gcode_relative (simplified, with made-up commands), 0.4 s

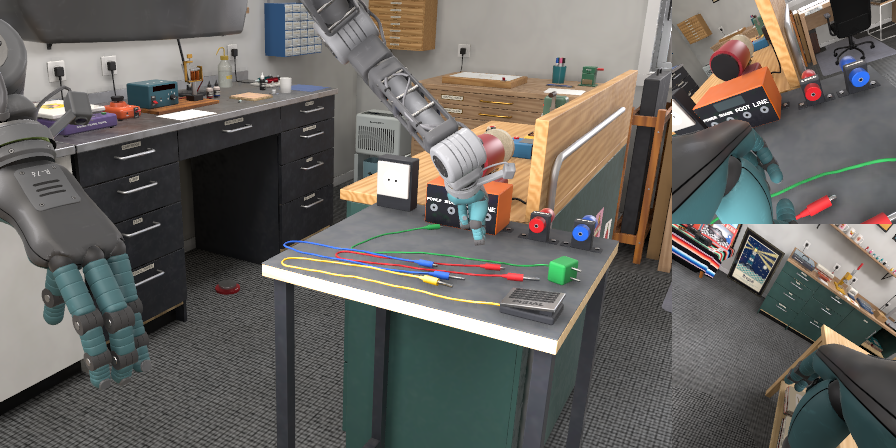R 359 -289 247, 0 0 -100, 100 0 0, 96, tips 15 -12 123, 21 106 124, 4 106 125, -13 107 122. L 233 576 55, 16 8 -98, 47 -88 0, 9, tips 17 -30 105, 18 -64 106, 6 -44 73, -10 -40 65. Base. Camera 818 -527 508, -62 72 -33, 75 66 1

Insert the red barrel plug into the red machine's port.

T2 G91 G1 X14.2 Y5.6 Z-49.6 A0.4 B-0.1 C-0.5 S12.8
T2 M100 (thumb) 0.5 2.6 0.8
T2 M100 (index) 0.6 -1.4 1.8
T2 M100 (middle) 0.0 0.8 -0.1
T2 M100 (ring) 0.0 0.0 0.8
